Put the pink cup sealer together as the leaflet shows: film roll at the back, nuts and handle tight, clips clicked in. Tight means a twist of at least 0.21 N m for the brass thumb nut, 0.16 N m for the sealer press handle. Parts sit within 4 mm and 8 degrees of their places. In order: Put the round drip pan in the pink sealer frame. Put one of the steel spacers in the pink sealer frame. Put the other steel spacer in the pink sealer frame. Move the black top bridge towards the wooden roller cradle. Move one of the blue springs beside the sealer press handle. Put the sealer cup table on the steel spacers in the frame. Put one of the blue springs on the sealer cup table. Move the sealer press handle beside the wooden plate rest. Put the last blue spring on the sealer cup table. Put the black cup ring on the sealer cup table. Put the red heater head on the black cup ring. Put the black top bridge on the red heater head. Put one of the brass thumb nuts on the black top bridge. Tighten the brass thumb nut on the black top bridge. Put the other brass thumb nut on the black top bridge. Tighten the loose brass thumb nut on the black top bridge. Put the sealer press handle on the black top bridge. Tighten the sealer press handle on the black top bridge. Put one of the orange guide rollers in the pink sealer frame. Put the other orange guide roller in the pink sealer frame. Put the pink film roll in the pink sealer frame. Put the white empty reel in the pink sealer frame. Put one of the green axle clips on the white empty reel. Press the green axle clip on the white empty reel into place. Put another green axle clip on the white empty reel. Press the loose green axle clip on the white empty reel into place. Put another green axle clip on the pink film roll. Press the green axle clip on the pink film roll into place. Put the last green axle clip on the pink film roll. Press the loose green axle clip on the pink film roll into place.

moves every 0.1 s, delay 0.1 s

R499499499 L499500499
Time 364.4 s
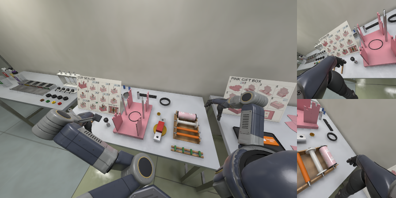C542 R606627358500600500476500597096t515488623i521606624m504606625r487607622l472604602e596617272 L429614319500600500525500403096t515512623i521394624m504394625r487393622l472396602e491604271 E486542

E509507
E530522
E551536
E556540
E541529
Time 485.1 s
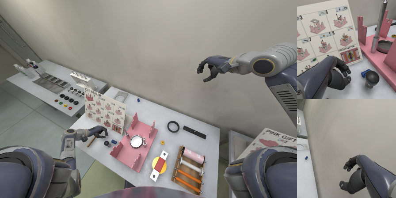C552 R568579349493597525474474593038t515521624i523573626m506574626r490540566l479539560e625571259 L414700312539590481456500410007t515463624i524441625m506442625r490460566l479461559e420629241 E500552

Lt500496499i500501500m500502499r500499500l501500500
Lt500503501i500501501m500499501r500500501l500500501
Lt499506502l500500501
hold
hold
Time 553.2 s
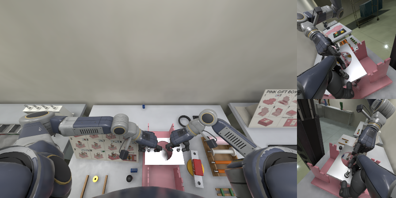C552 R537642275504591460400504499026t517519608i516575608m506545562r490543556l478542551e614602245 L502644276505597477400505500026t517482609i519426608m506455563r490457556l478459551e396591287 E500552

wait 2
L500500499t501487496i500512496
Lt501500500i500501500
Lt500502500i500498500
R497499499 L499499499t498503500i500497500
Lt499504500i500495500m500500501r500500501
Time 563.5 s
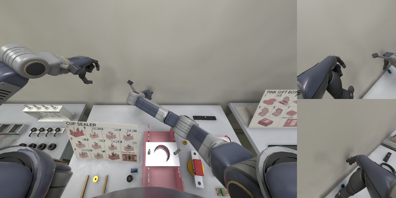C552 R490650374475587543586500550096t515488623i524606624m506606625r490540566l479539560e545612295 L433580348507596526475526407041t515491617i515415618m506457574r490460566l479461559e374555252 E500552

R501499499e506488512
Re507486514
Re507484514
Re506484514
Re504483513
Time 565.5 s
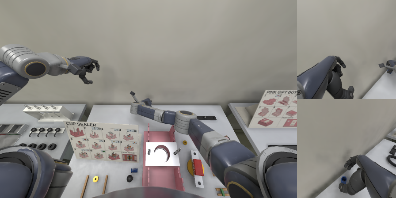C552 R490675373475587543586500550045t515519624i524579625m506578625r490540565l479539559e543607299 L433580348507596526475526407041t515491617i515415618m506457574r490460566l479461559e374555252 E500552

Rt500496500i501500500m500501500r500500501
Ri500503500m500504501l500500501
R501498499
hold
hold
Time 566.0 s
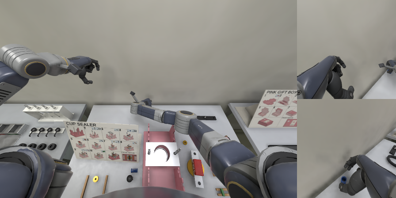C552 R490674373475587543586500550049t515515624i523579625m506579625r490540566l479539560e543607299 L433580348507596526475526407041t515491617i515415618m506457574r490460566l479461559e374555252 E500552

hold
R501512499501500501500t500509500i500492500m500492500
R502525499t500513500i500488500m500488500
R502527498t500512500i500488500m500488500
R501520499t500510500i500488500m500488500
R501511499t500510500i500489500m500489500
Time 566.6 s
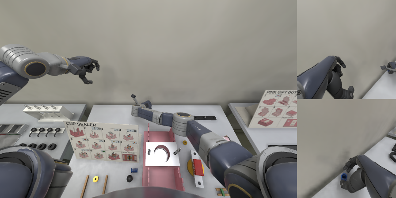C552 R491684373475586544586500550025t515527624i523567625m506566625r490540566l479539560e538609297 L433580348507596526475526407041t515491617i515415618m506457574r490460566l479461559e374555252 E500552

Rt500509500i500495500m500494500
Rt500502499i500498499m500498499
Rt501510496i499495498m500496497r500500498l500500498
Rt501517494i498491497m499492496r500500497
Rt502520493i498490497m499491496l501500497
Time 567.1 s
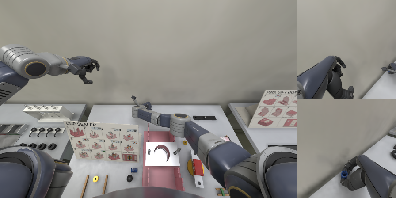C552 R491686374474586544586500550017t515530624i524562625m507561625r490540565l478539559e537609297 L433580348506596526475526407041t515491617i515415618m506457574r490460566l479461559e374555252 E500552

Ri498489496m499490496r500500497
Rr500500497l501501498
Rl501500498
Rt501519494r500500497l500500498
hold
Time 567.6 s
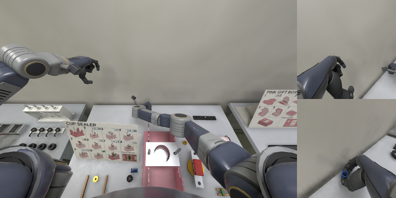C552 R491686374475586544586500550015t515531624i523561625m506560625r491540560l479540554e537609297 L433580348507596526475526407041t515491617i515415618m506457574r490460566l479461559e374555252 E500552

Ri499490497r499500497l500500498
hold
Rr500501498l500501498
R500500499e497505494
Re496509491
Rr499501499l500501499e497508491
Re497507491
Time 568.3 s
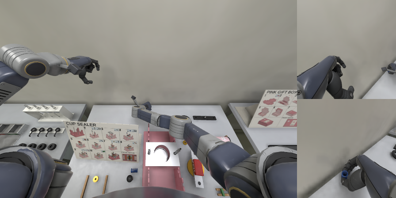C552 R490686374475586544586500550015t515531624i524561625m506561625r491541557l479541552e537612294 L433580348507596526475526407041t515491617i515415618m506457574r490460566l479461559e374555252 E500552

Re496507491
R502494499r500502499
R502479498500499500500e512507496
R502464494500495500500e523510494
R503457487500490500500e533514489
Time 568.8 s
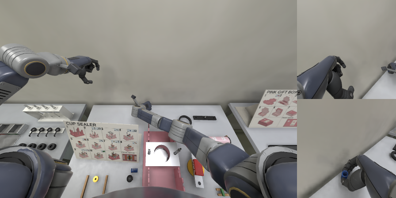C552 R491680373474587543586500552015t515531624i524561625m506561625r490543556l478542551e542616290 L433580348507596525475526407041t515491617i515415618m506457574r490460566l479461559e374555252 E500552

R505459479500485500500e537516484
R506467474500480499500e538517477
R505475471500477499500e534517472
R504478469500476500500e530516468
R504479469500476500500e525513467
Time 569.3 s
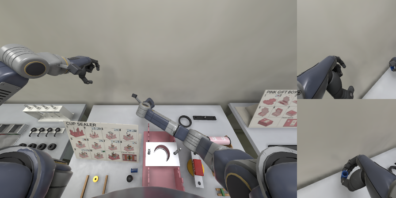C552 R492662360462587531563500577015t515531624i524561625m506561625r490543556l478541551e561626277 L433580348507596526475526407041t515491617i515415618m506457574r490460566l479461559e374555252 E500552

R505479470500476500500
R505479470500476500500
R504479470500476499500
R504479470500476499500
R504479470499476499500
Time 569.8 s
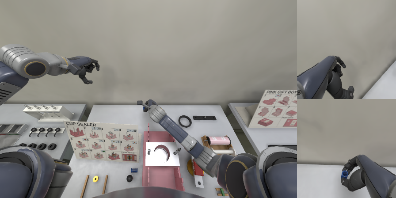C552 R494650343453587512523499597015t515531624i524561625m506561625r490543556l478541551e568631259 L433580348507596526475526407041t515491617i515415618m506457574r490460566l479461559e374556252 E500552

R504479471499475499500
R504480470500475499500
R504480470500476500500
R504480469499476500500i498489496m500490496
R504480469499476499500
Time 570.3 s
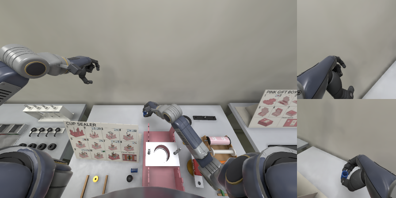C552 R496639327453588491479499598015t515531624i524561625m506561625r490543556l478541551e572631253 L433580348507596526475526407041t515491617i515415618m506457574r490460566l479461559e374556252 E500552

R504480470500476499500
R504480470500475499500
R504480470500475499500
R504480469500476499500
R504480469499476499500
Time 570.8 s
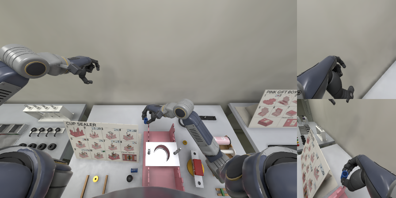C552 R498628310463589472438498578015t515531624i524561625m506560625r490543556l478541551e581627261 L433580348507596526475526407041t515491617i515415618m506457574r490460566l479461559e374556252 E500552

R503480469499476499500
R503480470500476499500
R502479470500476499500e513481530
R502479469500476499500e513478532
R503480469500476500500e507480529
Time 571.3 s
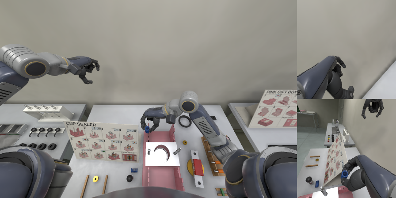C552 R499616293480589460410500543015t515531624i524561625m506560625r490543556l478541551e588617275 L433580348506596526475526407041t515491617i515415618m506457574r490460566l479461559e374556252 E500552

R503481469500476500500
R502488471500478500500
R501507475500481499500
R501522481500486499500
R501525489499492500500
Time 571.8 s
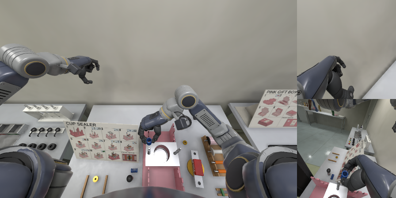C552 R501613278499590456400501504015t515531624i524561625m506561625r490543556l478541551e586615281 L433580348506596526475526407041t515491617i515415618m506457574r490460566l479461559e374555252 E500552

R502519496
R501510499
hold
R501500499
hold
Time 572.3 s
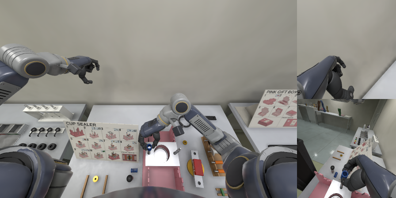C552 R501620277501590455400500499015t515531624i524561625m506561625r490543556l478541551e586618276 L433580348506596526475526407041t515491617i515415618m506457574r490460566l479461559e374555252 E500552

hold
R501505499502500502500
R501510499504500503500
R500511499
R500511499
